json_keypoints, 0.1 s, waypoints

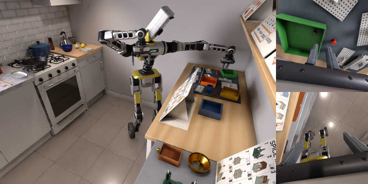R 364 -174 1185, 0 0 -100, 0 -100 0, 110. L 196 754 971, -19 9 -98, -41 -91 0, 22. Base. Camera 1437 -474 1632, -82 21 -53, 25 97 0
{"right": {"points": [364.2, -173.8, 1304.7, 364.3, -108.7, 1184.7, 364.3, -238.7, 1184.6]}, "left": {"points": [218.8, 743.3, 1088.2, 187.2, 734.8, 970.9, 204.5, 773.0, 971.0]}, "base": [0.0, 0.0, 0.000]}

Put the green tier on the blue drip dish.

{"right": {"points": [364.1, -173.9, 1304.7, 364.2, -108.7, 1184.8, 364.3, -238.7, 1184.6]}, "left": {"points": [218.6, 743.2, 1087.2, 187.3, 734.7, 969.8, 205.0, 772.7, 969.9]}}
